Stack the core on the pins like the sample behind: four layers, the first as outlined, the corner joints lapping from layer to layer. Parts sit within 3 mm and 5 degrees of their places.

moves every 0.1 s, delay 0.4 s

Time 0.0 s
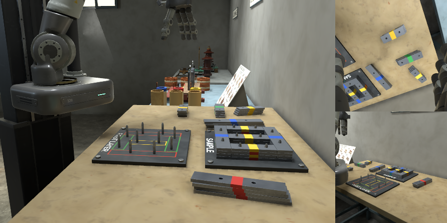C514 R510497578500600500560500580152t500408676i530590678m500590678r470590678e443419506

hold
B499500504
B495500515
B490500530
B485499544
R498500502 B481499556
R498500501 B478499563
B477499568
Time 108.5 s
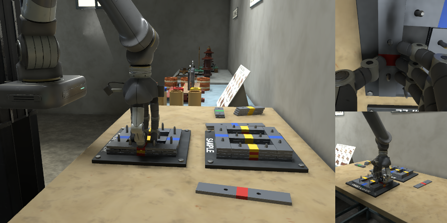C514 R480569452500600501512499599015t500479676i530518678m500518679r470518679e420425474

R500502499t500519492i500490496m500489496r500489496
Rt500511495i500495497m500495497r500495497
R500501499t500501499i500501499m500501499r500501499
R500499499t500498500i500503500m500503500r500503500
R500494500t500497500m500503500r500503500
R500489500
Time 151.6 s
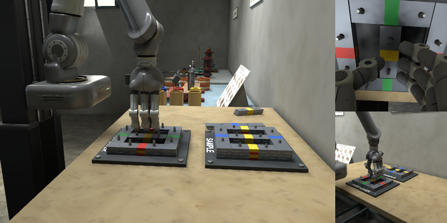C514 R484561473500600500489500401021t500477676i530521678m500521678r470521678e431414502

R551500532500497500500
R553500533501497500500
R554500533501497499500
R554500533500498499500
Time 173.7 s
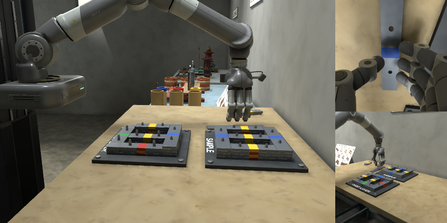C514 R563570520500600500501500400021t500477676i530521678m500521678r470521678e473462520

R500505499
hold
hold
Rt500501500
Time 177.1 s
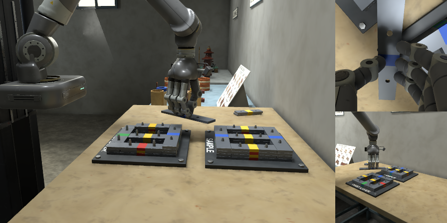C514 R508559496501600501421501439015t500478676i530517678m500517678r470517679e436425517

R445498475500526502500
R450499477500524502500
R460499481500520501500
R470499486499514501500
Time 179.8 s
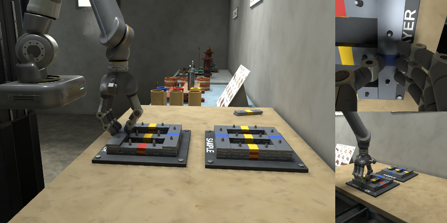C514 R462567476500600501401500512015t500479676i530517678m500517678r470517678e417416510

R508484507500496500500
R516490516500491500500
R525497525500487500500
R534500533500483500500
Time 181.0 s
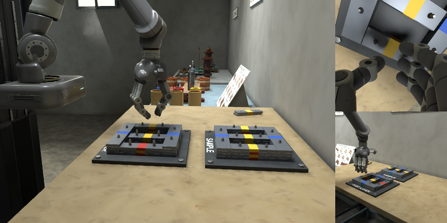C514 R490560503499600500408499461021t500477676i530521678m500521678r470521678e425420520

R544499542500477499500
R544500542500477499500
R543500543501477500500
R543500543501477500500
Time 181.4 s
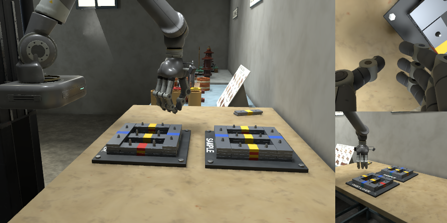C514 R510560522499600500427500431021t500477676i530521678m500521678r470521678e437427527

R544500542501477499500
R544500542501477499500
R543500542500477499500
R540500539500478499500
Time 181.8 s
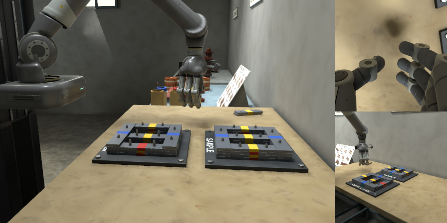C514 R529560541499600500456499410021t500477676i530521678m500521678r470521678e450438534

R537500536501480499500
R534500532501483499500
R529500527501486499500
R524500522501488499500
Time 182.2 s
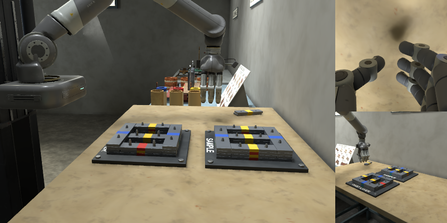C514 R549560560498600499491499400021t500477676i530521678m500521678r470521678e463454540

R517501515501491499500
R510502509501495499500
hold
hold
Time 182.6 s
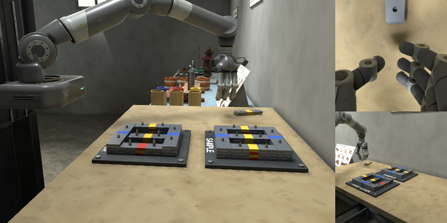C514 R563560573498600500516500401021t500477676i530521678m500521678r470521678e472474544

hold
hold
B503500500
R500500500 B514500500
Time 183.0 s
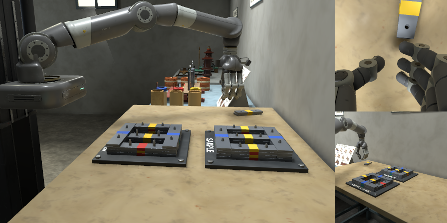C514 R567561577499600500523500403021t500477676i530521678m500521678r470521678e474480545

B529500500
B542500500
B546500500
B542500500
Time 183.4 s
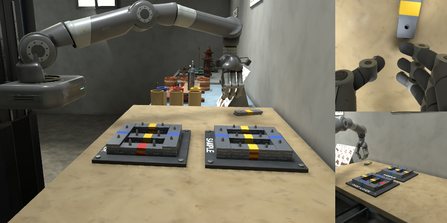C514 R567560577500600500523500403021t500477676i530521678m500521678r470521678e477479544

B532500501
B516500501
hold
hold
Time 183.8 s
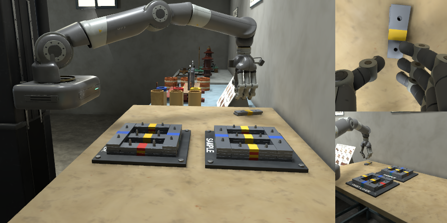C514 R586561574499600500522501403021t500477676i530521678m500521678r470521678e495479542

hold
hold
hold
hold
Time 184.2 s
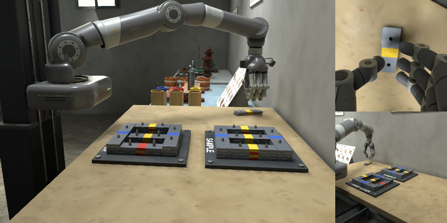C514 R591560574499600500523501403021t500477676i530521678m500521678r470521678e499480542

hold
hold
R499503500500501500500
R498507499500502500500
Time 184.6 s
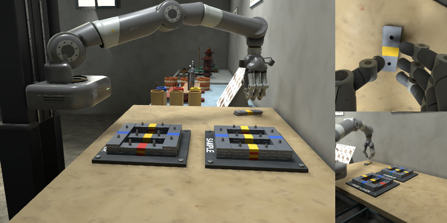C514 R591560574499600500523501403021t500477676i530521678m500521678r470521678e499479541

R497514499500502500500
R497521499500502500500
R498525499500502500500
R499524499
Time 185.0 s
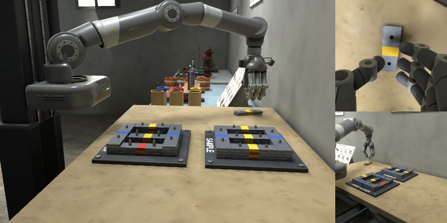C514 R591562574499600500522501402021t500477676i530521678m500521678r470521678e499479542

R500517499
R500510500
R500504500
hold
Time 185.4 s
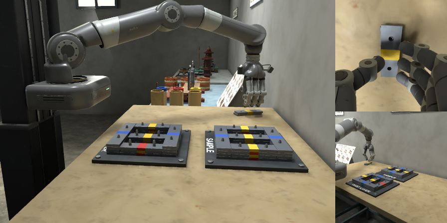C514 R590571573499600500519501402021t500477676i530521678m500521678r470521678e500481542

hold
Rt500505500i500495500m500495500r500495500
hold
Rt500505500
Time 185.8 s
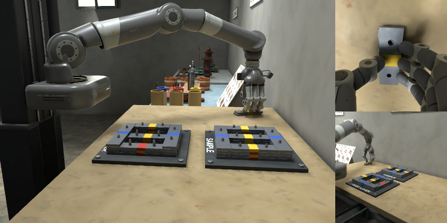C514 R590574573499600501519501402020t500477676i530521678m500521678r470521678e500482542

Rt500502500i500495500m500495500r500500499
Rt500505498i500498499m500497499r500497499
Rt500512495i500494498m500494498r500493498
Rt500520491i500490496m500490496r500489497
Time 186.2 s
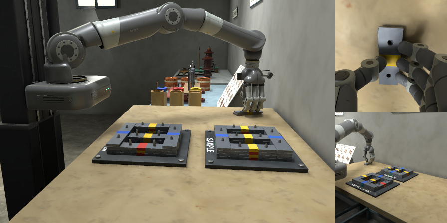C514 R590574573500600500519500402015t500479677i530518679m500518679r470519678e500482542

Rt500522490i500488496m500488496r500488496
Rm500488495
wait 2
R499497501
R499489500
R499475499
R496464496
R489466490500501500500
R482476483500502500500
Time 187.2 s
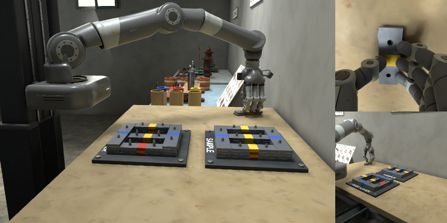C514 R590574573499600500519500402015t500480676i530518679m500518679r470518678e499481542

R475487475500502500500
R469494469500502500500
R463498464500503500500
R458498460500504501500
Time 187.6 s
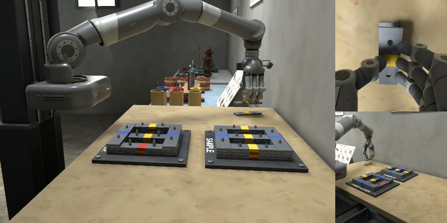C514 R587561570500600500518501402015t500480676i530518679m500518679r470518678e494467540

R456498458500504501500
R455499457499504501500
R455499457499504501500
R456499458500503501500
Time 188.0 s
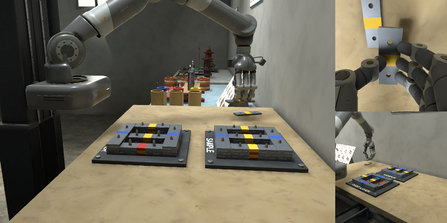C514 R572559556500600501514501401015t500480676i530518679m500518679r470518678e483446532

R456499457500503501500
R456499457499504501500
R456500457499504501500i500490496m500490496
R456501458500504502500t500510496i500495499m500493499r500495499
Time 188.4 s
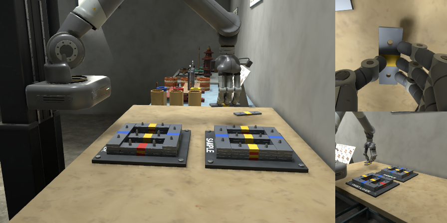C514 R552559538501600501508501400015t500480676i530518679m500518679r470518678e470432524

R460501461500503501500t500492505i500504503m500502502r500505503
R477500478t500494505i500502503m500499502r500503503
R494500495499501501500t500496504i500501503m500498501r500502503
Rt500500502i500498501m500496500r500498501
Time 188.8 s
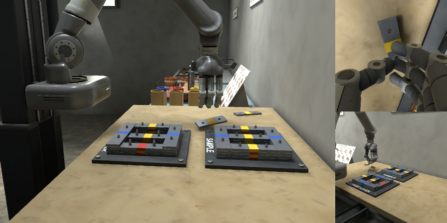C514 R532559519501600501502501400000t500494671i530507675m500512676r470507674e457423516

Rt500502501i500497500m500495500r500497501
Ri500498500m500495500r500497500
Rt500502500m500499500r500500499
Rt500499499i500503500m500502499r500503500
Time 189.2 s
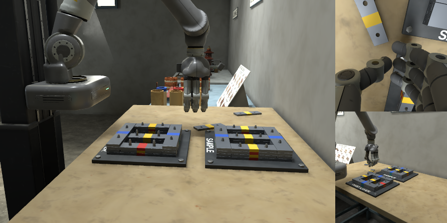C514 R524559511500600501499501400000t500489675i530509678m500512678r470510678e453421514

Rt500493499i500509500m500507499r500509500
Rt500488500i500513500m500509499r500512501
Rt500488500i500511500m500509500r500511500
Ri500507500
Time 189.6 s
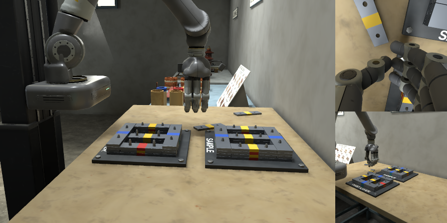C514 R524559511500600500499500400000t500490676i530507678m500510679r470507677e453421514

Rt500496500r500503500
hold
hold
hold
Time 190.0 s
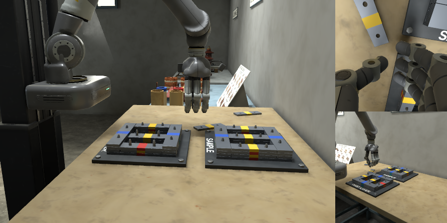C514 R524559511500600500499500400017t500479676i530519678m500519678r470519678e453421514

R503500502500497500500
R508500506500494500500
R516500512500488500500
R523500517500483499500
R525501518500481499500
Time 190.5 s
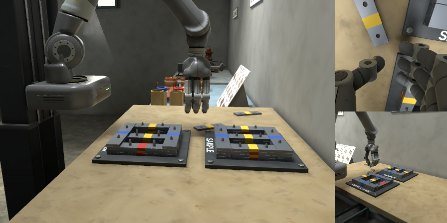C514 R524559512500600500501500400021t500477676i530521678m500521678r470521678e454421514

R524504517500482500500
R518511513500487500500
R510518508500492500500
R504517503
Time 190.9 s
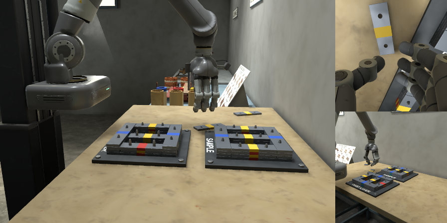C514 R534559518500600500524500403021t500477676i530521678m500521678r470521678e460424516

R501511500
R500505500
R499502500
hold
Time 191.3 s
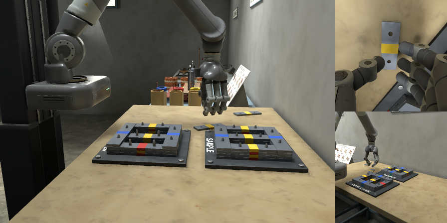C514 R539565522499600500538500407021t500477676i530521678m500521678r470521678e467429517

hold
R501503500
R501508501500501500500
R501516501
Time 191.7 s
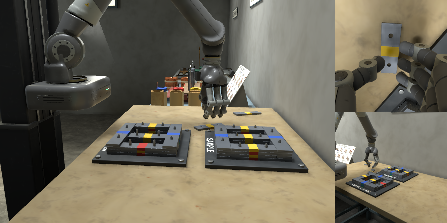C514 R539567522500600500537500407021t500477676i530521678m500521678r470521678e468429517

R500521500
R500518500
R500512500
R500505500
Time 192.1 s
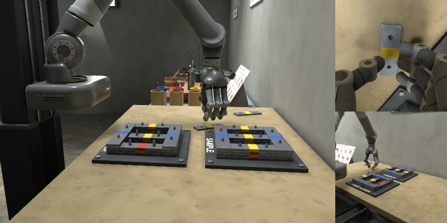C514 R539571522500600500537500407021t500477676i530521678m500521678r470521678e470431518

hold
hold
Rt500504500i500496500m500496500r500496500
Rm500495500
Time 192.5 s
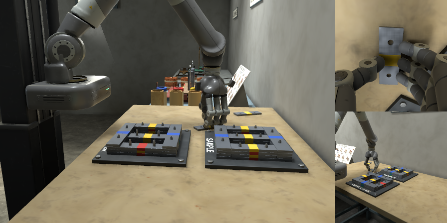C514 R539576522500600500537500407021t500477676i530521678m500521678r470521678e473434518

Rt500505500i500495500r500495500
Rt500505500i500495500m500495500r500495500
Rt500503499i500498499m500498499r500498499
Rt500511496i500494498m500494498r500494498
Rt500519492i500490496m500490496r500490496
Rt500521490i500489495m500489495r500489495
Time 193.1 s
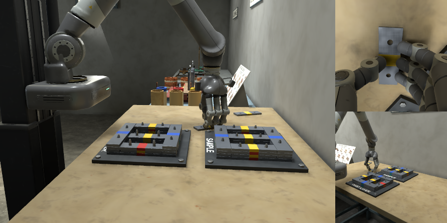C514 R539576522500600500536500407015t500479677i530518679m500518679r470518679e473434518

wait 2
R499496500m500488496
R499489500i500488496r500488496
R499475499
R497465497500501499500
R491464491500503500500
R483471484500504500500
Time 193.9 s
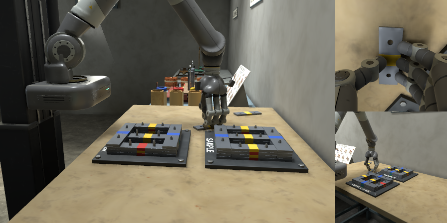C514 R539574522500600500537500407015t500480676i530519678m500519678r470519678e472433518

R474483476500506500500
R466492469500509500500
R460497464500511501500
R457498461500511501500
